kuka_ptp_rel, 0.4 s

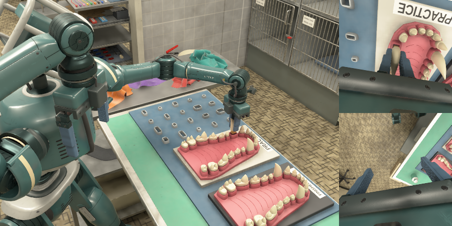R joints 164 38 -116 97 -33 109 -125, 299 -186 477, 0 0 -100, 0 100 0, 110. L joints 67 63 -62 76 -102 95 55, 496 463 87, 0 0 -100, 70 -71 0, 18. Torso joints 394. Base. Camera 654 -656 910, -29 77 -57, 94 35 -1

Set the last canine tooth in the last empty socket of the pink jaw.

L: PTP_REL {A1 -1.71, A2 -0.22, A3 -0.44, A4 -0.54, A5 -0.31, A6 -2.20, A7 -0.27}
L: GRIP(0.1)
